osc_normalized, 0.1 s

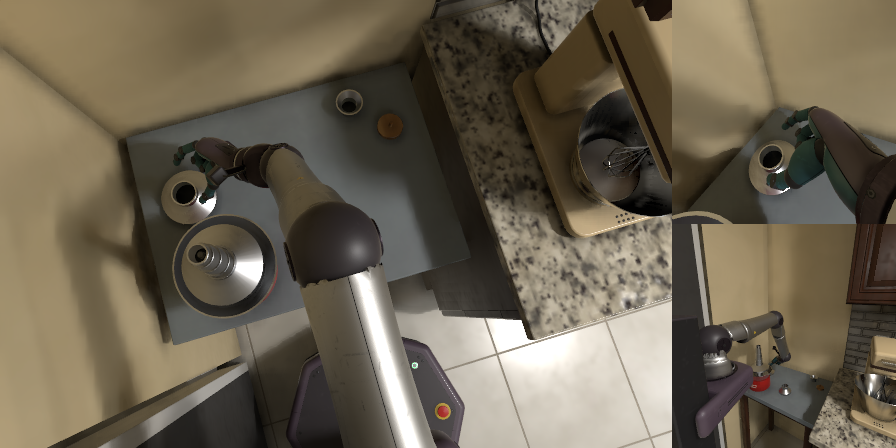R 707 45 871, 0 70 -71, 100 0 0, 52, tips 12 2 124, 21 92 126, 6 45 63, -10 43 56, -22 42 51. Base. Camera 345 -60 1803, 15 -9 -98, -52 -85 0

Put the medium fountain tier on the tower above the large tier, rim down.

[-0.001, 0.032, -0.052, 0.006, -0.003, 0.007, 0.02, 0.010, 0.022, 0.000, -0.016, -0.025, 0.000, 0.000, -0.003, 0.031, 0.000, -0.007, 0.029, 0.002, -0.009, 0.025, 0.000, 0.000, 0.000]
